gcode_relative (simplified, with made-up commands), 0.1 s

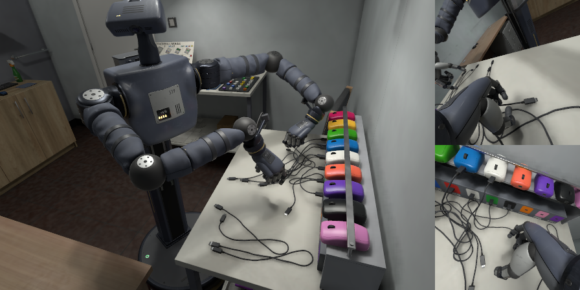R 463 163 92, -31 19 -93, 93 27 -25, 50, tips 15 2 124, 15 91 125, 6 43 74, -10 40 66, -21 39 59. L 368 432 47, -5 -2 -100, 36 93 -4, 7, tips 17 -31 107, 18 -63 108, 6 -43 74, -10 -40 66, -22 -40 59. Base. Camera 947 -409 672, -69 51 -51, 63 77 -8

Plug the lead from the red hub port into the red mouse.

T1 G91 G1 X0.0 Y0.0 Z0.0 A0.0 B0.0 C0.0 S49.9
T2 G91 G1 X0.0 Y0.0 Z0.0 A0.0 B0.0 C0.0 S7.4
